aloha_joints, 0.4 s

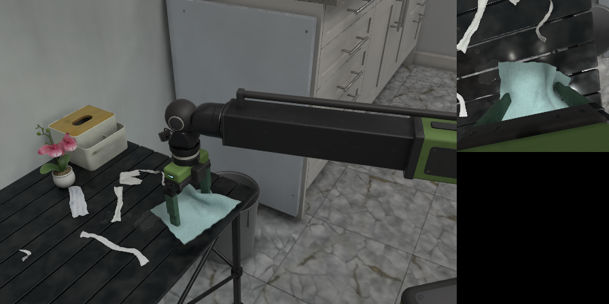R joints -62 333 0 -90 18, 456 750 515, 0 0 -100, 68 -73 0, 109. Torso joints 270. Camera -333 810 1208, 81 -16 -56, -21 -98 -2
[-1.074, 0.333, 0.002, -1.574, 0.323, 0.99, 0.270]

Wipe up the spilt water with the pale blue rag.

[-1.074, 0.334, 0.003, -1.575, 0.323, 1.00, 0.270]
